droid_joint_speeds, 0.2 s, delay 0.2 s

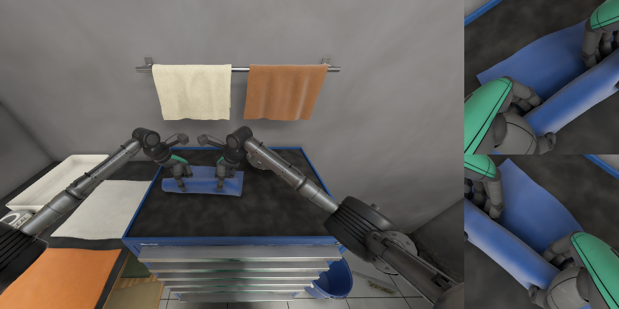R joints 54 12 -53 82 50 -90 49, 477 49 137, -46 20 -86, 88 18 -43, 19, tips 15 31 124, 21 66 125, 4 65 125, -13 61 122, -28 63 110. L joints 46 42 -41 94 66 -88 32, 479 169 138, -47 -21 -86, -88 18 44, 22, tips 16 -29 124, 21 -67 125, 4 -65 124, -13 -61 122, -27 -63 109. Torso joints 359. Base. Head 0 36. Camera 101 0 578, 79 0 -61, 0 -100 0

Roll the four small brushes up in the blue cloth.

[0.12, -0.18, 0.07, -0.47, 0.20, -0.15, -0.15, 0.98, 0.000, 0.000, 0.000, 0.000, 0.000, 0.000, 0.000, 0.000, 0.000, 0.000, 0.000, 0.000, 0.000, 0.000, 0.000, 0.19, -0.21, -0.05, -0.46, 0.14, -0.28, -0.09, 0.94, 0.000, 0.000, 0.000, 0.000, 0.000, 0.000, 0.000, 0.000, 0.000, 0.000, 0.000, 0.000, 0.000, 0.000, 0.000, 0.000, 0.000, 0.000, 0.00, 0.00, 0.00]
